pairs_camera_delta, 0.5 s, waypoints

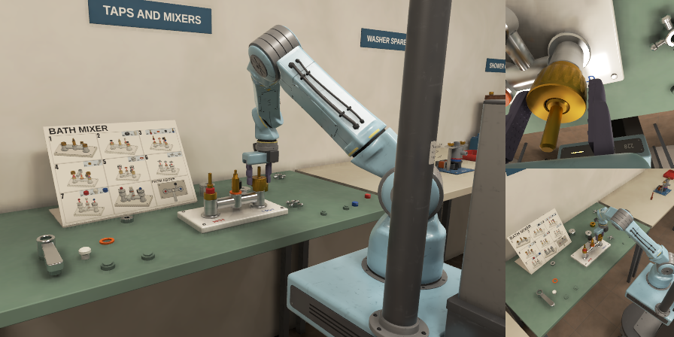R 42 32 1236, -1 98 21, 86 -10 51, 55. Base. Camera 397, 1 -98 -21

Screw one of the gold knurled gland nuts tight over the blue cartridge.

position x=-28 y=-4 z=+12 rotation rx=+0.7 ry=-67.1 rz=-14.6 | base forward=+0 left=+0 turn_left=+0.0
